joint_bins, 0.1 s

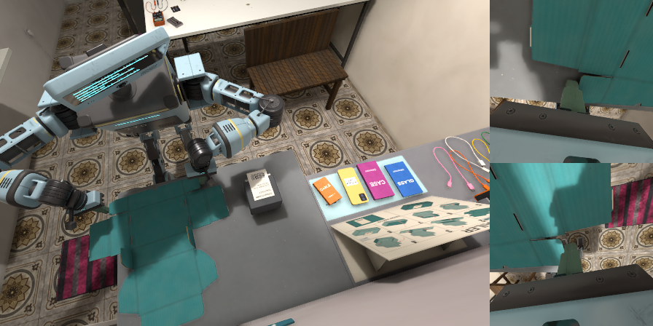R joints 132 58 -97 124 -81 79 -117, 432 -216 14, -1 18 -98, 3 -98 -18, 0. L joints 122 52 -86 127 -87 84 -104, 419 172 13, 1 -16 -99, 3 -99 16, 0. Torso joints 320. Base. Camera 857 265 862, -48 10 -87, 28 96 -4

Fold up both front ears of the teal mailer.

127 130 131 128 133 124 125 0 128 128 128 129 128 127 128 0 128 128 128 128
